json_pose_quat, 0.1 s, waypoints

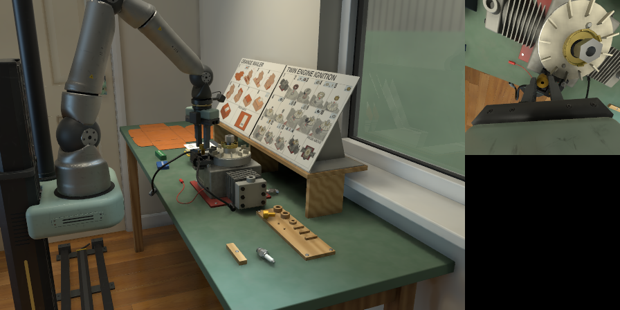R 424 98 167, 0 0 -100, 51 -86 0, 24. Base. Camera 42 -1212 539, 33 90 -29, 94 -35 0
{"arm": {"position": [0.424, 0.098, 0.167], "rotation": [0.002, -0.964, -0.265, 0.001], "gripper": 0.024}, "base": [0.000, 0.000, 0.000]}

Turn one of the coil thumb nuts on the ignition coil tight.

{"arm": {"position": [0.424, 0.098, 0.168], "rotation": [0.002, -0.964, -0.267, 0.001], "gripper": 0.000}}
